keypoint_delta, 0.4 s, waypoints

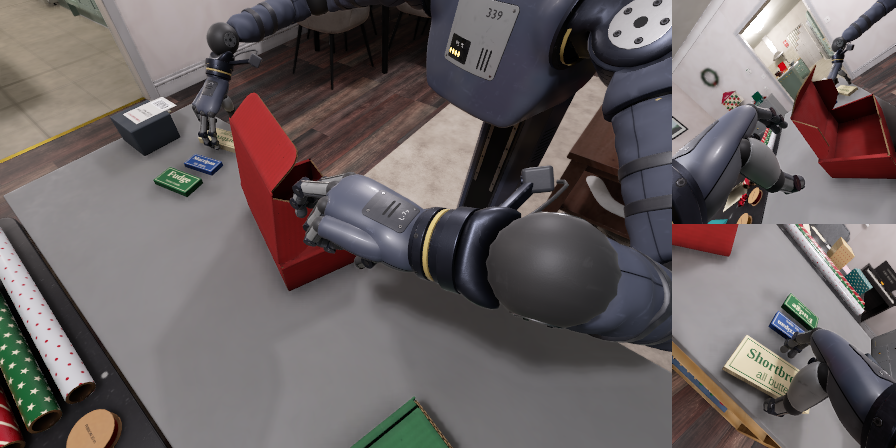R -316 500 758, 0 100 0, -44 0 -90, 73, tips 15 3 125, 24 91 126, 6 90 126, -10 41 66, -21 39 60. L -15 301 249, -42 85 32, 68 53 -51, 75, tips 15 -1 124, 24 -92 126, 6 -91 125, -10 -40 66, -21 -39 60. Base. Camera 526, -4 75 66, 100 5 0

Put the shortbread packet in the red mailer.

R500512501495499490505499510t500505500i500494500m500492500r500500500l500500500 L500500500503502498497497502t499501500i500500500m500500500l500500500 B500500500
